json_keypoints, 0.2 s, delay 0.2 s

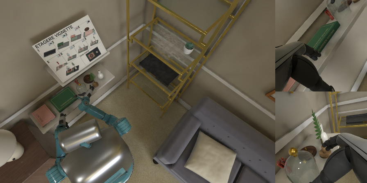R 608 -177 906, 79 12 -60, 13 -99 -2, 96, tips 15 -16 121, 21 110 122, 4 110 123. L 482 95 831, 20 -5 -98, -95 25 -20, 96, tips 15 12 123, 21 -106 124, 4 -106 125. Base. Camera -136 -117 2169, 32 -31 -89, -61 -79 5
{"right": {"points": [513.0, -190.7, 977.9, 600.4, -119.1, 907.3, 615.6, -234.1, 904.7], "thumb": [15.0, -16.4, 120.8], "index": [21.2, 110.0, 121.8], "middle": [4.0, 110.3, 123.2]}, "left": {"points": [458.0, 100.2, 948.2, 426.5, 108.8, 819.0, 536.5, 80.3, 842.4], "thumb": [15.2, 12.0, 123.1], "index": [21.2, -105.6, 124.2], "middle": [4.1, -106.2, 125.3]}, "base": [0.0, 0.0, 0.000]}

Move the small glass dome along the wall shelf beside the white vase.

{"right": {"points": [526.0, -189.0, 968.0, 613.3, -117.3, 897.2, 628.6, -232.2, 894.7], "thumb": [15.0, -16.6, 120.7], "index": [21.1, 110.0, 121.7], "middle": [4.0, 110.0, 122.6]}, "left": {"points": [458.0, 100.4, 948.0, 426.5, 108.9, 818.8, 536.5, 80.5, 842.2]}}
